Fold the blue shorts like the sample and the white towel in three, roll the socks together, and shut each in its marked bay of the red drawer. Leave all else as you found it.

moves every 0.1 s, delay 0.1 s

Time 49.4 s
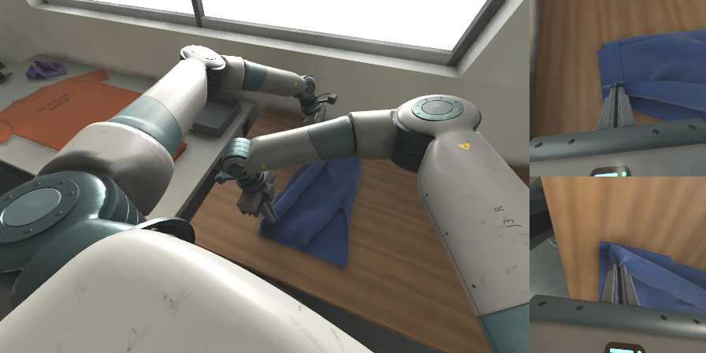C554 R507640312530595488538499592005e565551308 L566644393549585480462500408004e459558373 E532554

R530465487498501499500 L519476491
R530465487 L520477491
R530466487498500498500 L519479490
R530466487 L518480490500499499500
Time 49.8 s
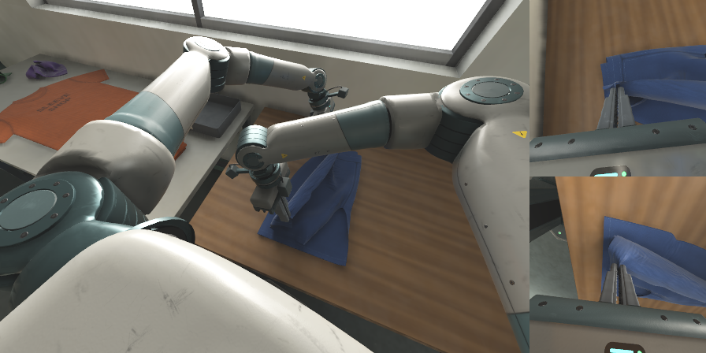C554 R516629308531594487538501592005e575543306 L572637391549585480462500408003e463554373 E532554

R530467487 L518480490
R531466487 L518481490500500498500
R531467487499500498500 L518482490500500498500
R531467487 L518482490e514493498
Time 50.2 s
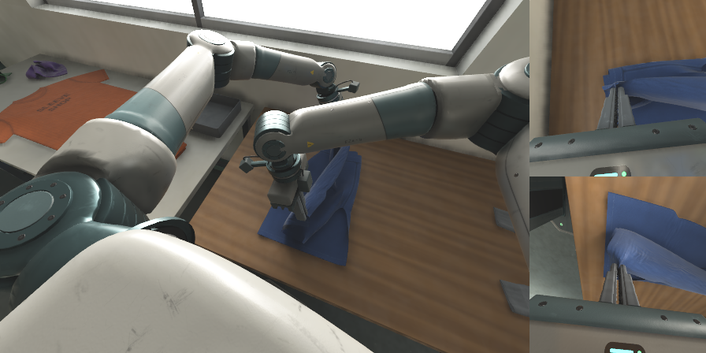C554 R525619305531594486538501592005e585535302 L577632388550584480462501407003e466551373 E532554

R530468488 L518483490499500498500e515493498
R531468488 L518484490e514493497
R531468487499500498500 L517485490499500498500e514498498
R532468487 L518484490
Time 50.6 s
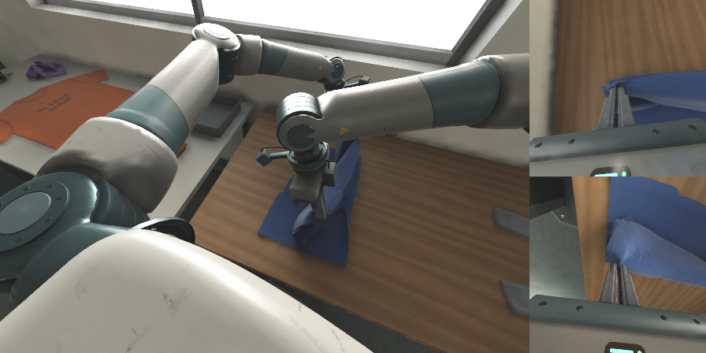C554 R536607301533593485538501592005e594527297 L584626385552583479462500407003e470548372 E532554

R532469487e527475479 L518485490500500498500
R532470487e526465475 L517486491500500498500
R532470486e526464472 L517487491499500498500
R532470486 L517487491499500498500
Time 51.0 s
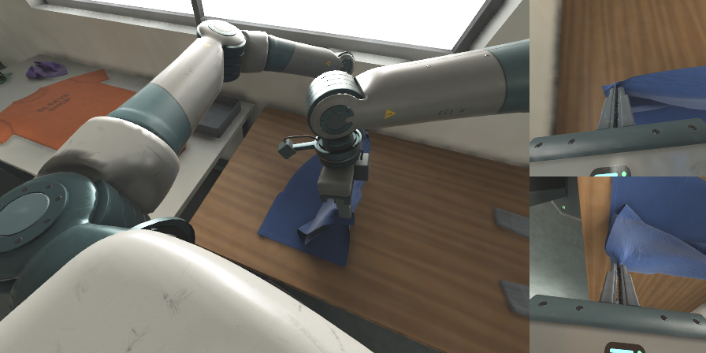C554 R547598297534593485538501592005e603516289 L589621382554582478462500408003e473547371 E532554

R532470486 L516488491499500498500
R533471487 L516488491499499497500
R534471486 L516489491
R533473486 L516490491499500497500
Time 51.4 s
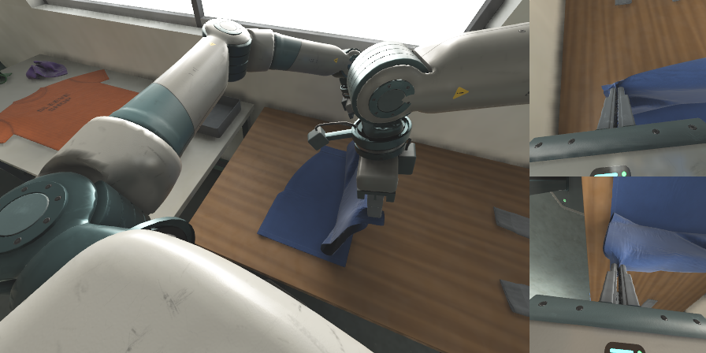C554 R556589293533593485538501592005e613510279 L594618380556580478463500407003e476546371 E532554

R528477487e521480470 L513491493
R522482490e512475473 L510493495500500498500
R513489494e505479482 L505496497
L502498498
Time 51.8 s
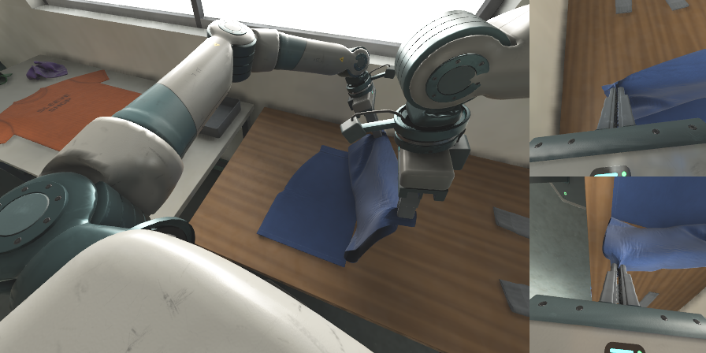C554 R564583290534593485538501592005e618502270 L598616378557579477462500407003e478546370 E532554

R501497498500500499500
hold
R500499499
hold
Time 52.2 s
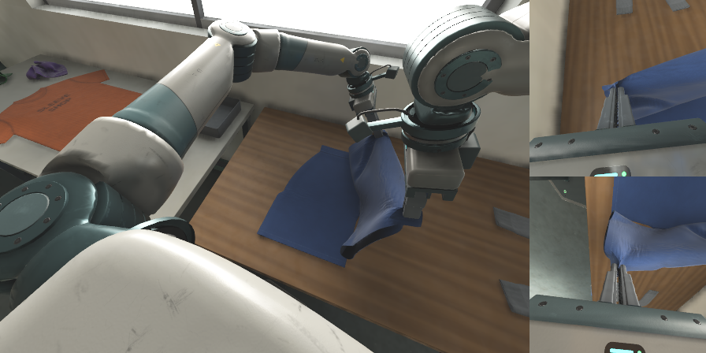C554 R565583290534593485538501592005e618501269 L598617378557579477462501407003e479546370 E532554

hold
hold
hold
R498499499
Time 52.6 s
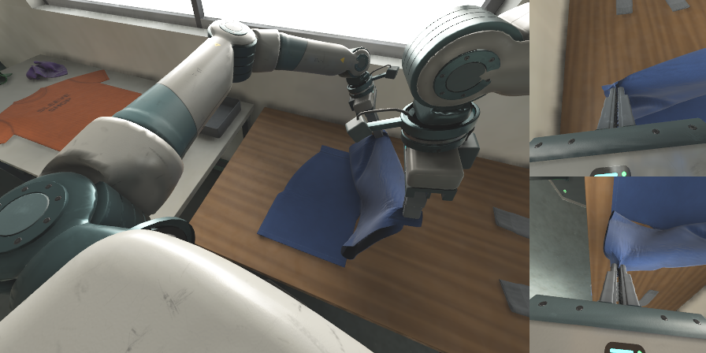C554 R565583290535593485538501592005e618501269 L598617378557579477462501407003e479546370 E532554

hold
hold
hold
hold
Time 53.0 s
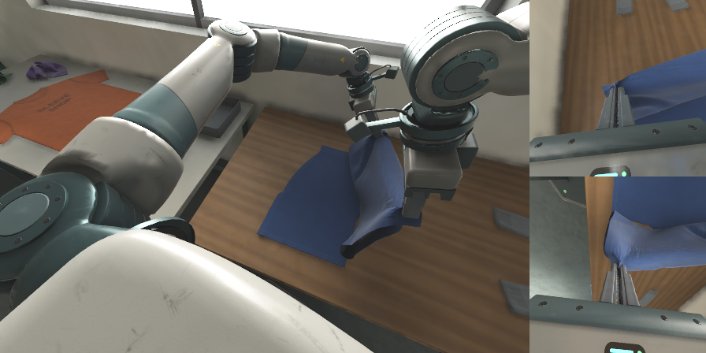C554 R565583290535593485538501592005e618501269 L598617378557579477462501407003e479546370 E532554

hold
hold
hold
hold
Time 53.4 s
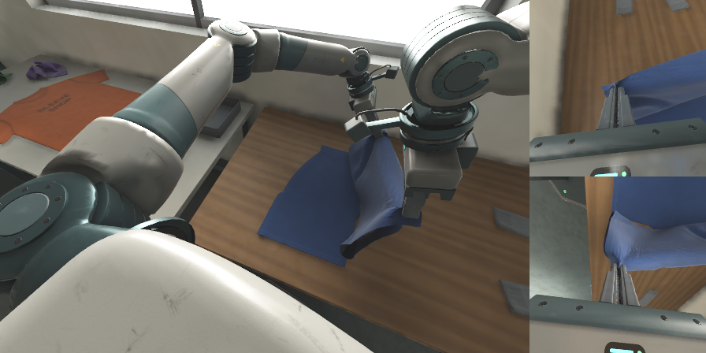C554 R565583290535593485538501592005e618501269 L598617378557579477462501407003e479546370 E532554

hold
hold
hold
hold
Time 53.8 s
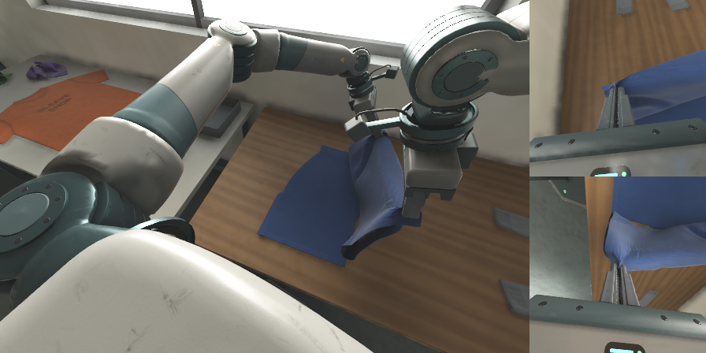C554 R565583290535593485538501592005e618501269 L598617378557579477462501407003e479546370 E532554

hold
hold
hold
hold
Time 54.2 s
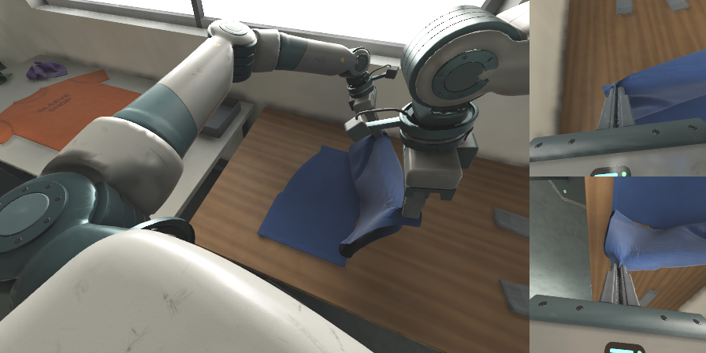C554 R565583290535593485538501592005e618501269 L598617378557579477462501407003e479546370 E532554

hold
hold
hold
hold
